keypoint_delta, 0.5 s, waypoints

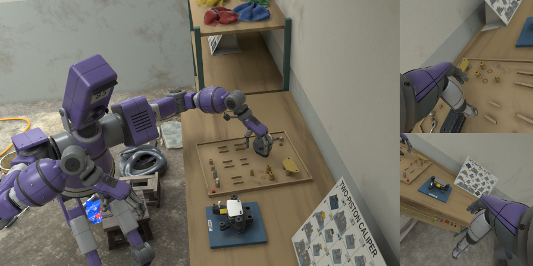R -298 925 1004, 1 100 0, 99 -1 -14, 96, tips 15 -12 123, 21 106 124, 4 106 125, -13 107 122. L 155 1114 1537, -2 100 -3, -86 0 51, 72, tips 15 -4 125, 24 -91 126, 6 -90 125, -10 -40 66. Base. Camera 2014, -4 55 83, 100 7 0

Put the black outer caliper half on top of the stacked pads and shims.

R500500500 L526513582496499453511500562t500500500i500500500m500501500r500500500 B500500500
